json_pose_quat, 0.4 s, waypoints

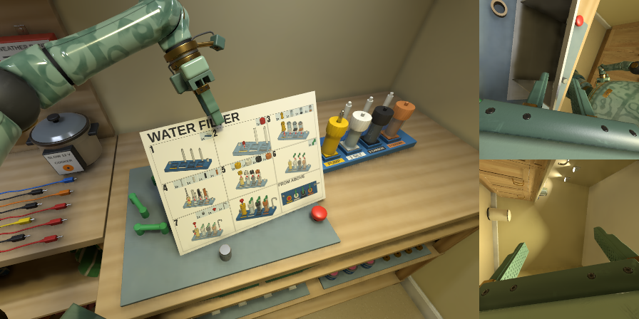R -191 -203 744, -79 54 29, 0 -47 88, 110. L 510 216 1127, -16 -49 -85, -66 -59 46, 36. Base. Camera 127 27 1424, 67 23 -71, 33 -94 0
{"right": {"position": [-0.191, -0.203, 0.744], "rotation": [0.225, 0.377, -0.461, -0.771], "gripper": 0.110}, "left": {"position": [0.510, 0.216, 1.127], "rotation": [0.268, 0.892, -0.362, 0.022], "gripper": 0.036}, "base": [0.000, 0.000, 0.000]}

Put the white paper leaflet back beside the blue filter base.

{"left": {"position": [0.507, 0.208, 1.113], "rotation": [0.268, 0.893, -0.362, 0.022]}}
